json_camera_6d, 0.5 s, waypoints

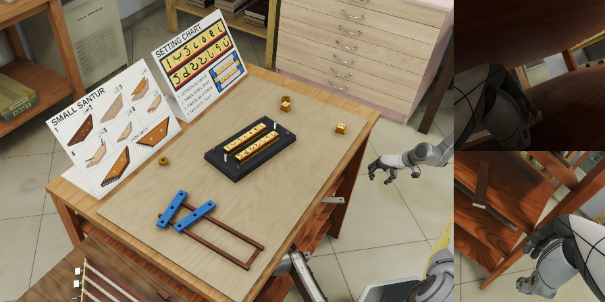R 635 117 1794, -7 69 72, -86 -41 30, 41, tips 14 23 134, 26 79 135, 7 80 135, -11 43 71. L 100 284 1669, -14 2 99, 50 87 6, 0, tips 22 -48 87, 18 -53 135, 7 -47 81, -11 -43 72. Base. Camera 1843, 0 -72 -70
{"right": {"position": [0.635, 0.117, 1.794], "rotation": [-0.502, 0.601, -0.622, -0.862, -0.409, 0.301], "gripper": 0.041, "thumb": [0.014, 0.023, 0.134], "index": [0.026, 0.079, 0.135], "middle": [0.007, 0.080, 0.135], "ring": [-0.011, 0.043, 0.071]}, "left": {"position": [0.100, 0.284, 1.669], "rotation": [0.856, -0.500, 0.132, 0.496, 0.866, 0.058], "gripper": 0.000, "thumb": [0.022, -0.048, 0.087], "index": [0.018, -0.053, 0.135], "middle": [0.007, -0.047, 0.081], "ring": [-0.011, -0.043, 0.072]}, "base": [0.000, 0.000, 0.000]}

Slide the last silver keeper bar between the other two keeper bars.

{"right": {"position": [0.635, 0.117, 1.794], "rotation": [-0.502, 0.601, -0.622, -0.862, -0.409, 0.301], "gripper": 0.041, "thumb": [0.014, 0.023, 0.134], "index": [0.026, 0.079, 0.135], "middle": [0.007, 0.079, 0.135], "ring": [-0.011, 0.043, 0.071]}, "left": {"position": [0.114, 0.286, 1.672], "rotation": [0.866, -0.485, 0.123, 0.483, 0.874, 0.042], "gripper": 0.000, "thumb": [0.022, -0.048, 0.087], "index": [0.017, -0.057, 0.135], "middle": [0.007, -0.047, 0.081], "ring": [-0.011, -0.043, 0.072]}, "base": [0.000, 0.000, 0.000]}
